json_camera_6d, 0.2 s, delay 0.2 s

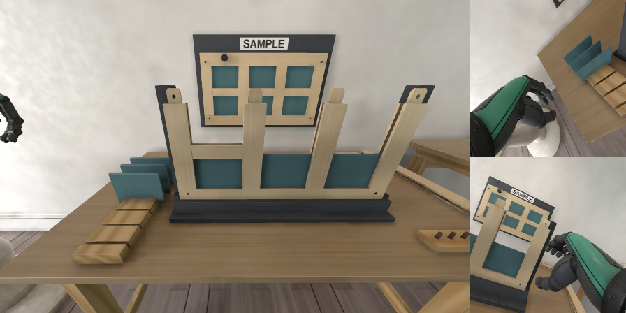R 464 12 256, -24 29 93, 10 -94 32, 60, tips 15 9 124, 21 84 125, 4 84 125, -13 85 122, -28 87 109. L -503 -40 330, -3 94 34, -4 34 -94, 18, tips 15 -30 124, 24 -63 125, 7 -63 126, -10 -40 66, -21 -39 60. Base. Head 0 4. Camera 1135, 0 -91 -42
{"right": {"position": [0.464, 0.012, 0.256], "rotation": [-0.966, -0.164, -0.201, 0.095, -0.944, 0.316], "gripper": 0.060, "thumb": [0.015, 0.009, 0.124], "index": [0.021, 0.084, 0.125], "middle": [0.004, 0.084, 0.125], "ring": [-0.013, 0.085, 0.122], "little": [-0.028, 0.087, 0.109]}, "left": {"position": [-0.503, -0.040, 0.330], "rotation": [0.999, 0.041, -0.026, -0.038, 0.339, -0.940], "gripper": 0.018, "thumb": [0.015, -0.030, 0.124], "index": [0.024, -0.063, 0.125], "middle": [0.007, -0.063, 0.126], "ring": [-0.010, -0.040, 0.066], "little": [-0.021, -0.039, 0.060]}, "base": [0.000, 0.000, 0.000], "head": [0.000, 0.071]}

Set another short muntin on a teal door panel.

{"right": {"position": [0.496, 0.065, 0.254], "rotation": [-0.971, -0.158, -0.180, 0.079, -0.921, 0.382], "gripper": 0.059, "thumb": [0.015, 0.009, 0.124], "index": [0.021, 0.084, 0.125], "middle": [0.004, 0.084, 0.125], "ring": [-0.013, 0.085, 0.122], "little": [-0.028, 0.086, 0.109]}, "left": {"position": [-0.503, -0.040, 0.330], "rotation": [0.999, 0.042, -0.025, -0.038, 0.339, -0.940], "gripper": 0.018, "thumb": [0.015, -0.030, 0.124], "index": [0.024, -0.063, 0.125], "middle": [0.007, -0.064, 0.125], "ring": [-0.010, -0.040, 0.065], "little": [-0.021, -0.039, 0.059]}, "base": [0.000, 0.000, 0.000], "head": [0.000, 0.072]}
